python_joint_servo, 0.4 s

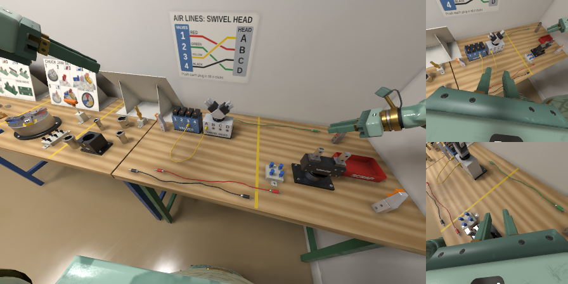R joints 68 60 -56 70 -90 76 -75, 596 -375 1094, 45 60 -67, 80 -60 -1, 26. L joints 126 84 -85 115 -91 86 -29, 427 327 1332, 58 -49 -65, -65 -76 -1, 26. Torso joints 395. Base. Camera 127 11 1434, 70 10 -71, 14 -99 0
right.servo_j([1.195, 1.047, -0.977, 1.229, -1.562, 1.325, -1.315])
right.gripper.move(0.026)
left.servo_j([2.206, 1.473, -1.480, 2.002, -1.592, 1.501, -0.513])
left.gripper.move(0.026)
torso.move(0.395)
base.move(0.000, 0.000, 0.000)

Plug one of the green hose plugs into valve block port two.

right.servo_j([1.194, 1.049, -0.977, 1.233, -1.563, 1.324, -1.312])
left.servo_j([2.206, 1.475, -1.480, 2.002, -1.591, 1.502, -0.514])
base.move(0.050, 0.005, 0.124)
